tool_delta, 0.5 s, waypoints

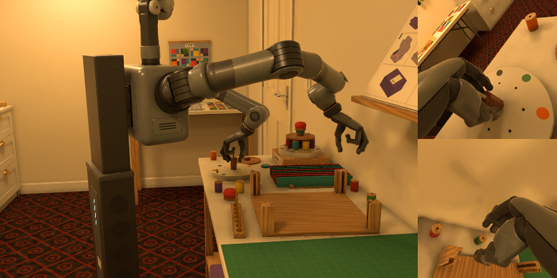R 482 376 1473, 0 100 0, 95 0 -33, 44, tips 16 17 124, 26 77 125, 6 77 125, -13 40 67. L 97 489 1791, 0 100 1, 94 1 -33, 33, tips 17 -22 124, 26 -71 125, 6 -71 125, -13 -40 67. Base. Camera 560, 0 22 98, 100 2 0

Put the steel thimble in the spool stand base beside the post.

R500499501500500500501t500500500i500500500m500500500r500500499 L499498502500499370499t500500500i500500500m500501500r500500500 B500500500
